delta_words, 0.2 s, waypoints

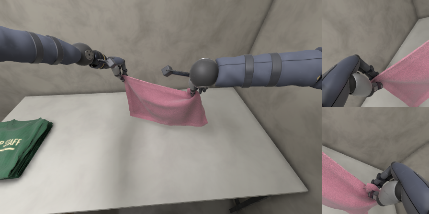R 133 357 450, 6 98 20, 25 -21 94, 1, tips 15 35 125, 23 50 126, 5 52 127, -13 47 122, -28 49 109. L -179 370 569, 12 98 18, -45 21 -87, 0, tips 17 -38 125, 22 -53 126, 8 -50 127, -12 -47 122, -28 -49 109. Base. Head 0 45. Camera 1494, 0 71 71, 100 0 0

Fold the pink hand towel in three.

R left 1 down 7 away 2 cw 3 close 1t504535484i497482492m499488493r500500500l500500500 L left 3 up 4 away 3 cw 1 tipleft 2t502466483i497519492m497512493r500500500l500500500 B500500500
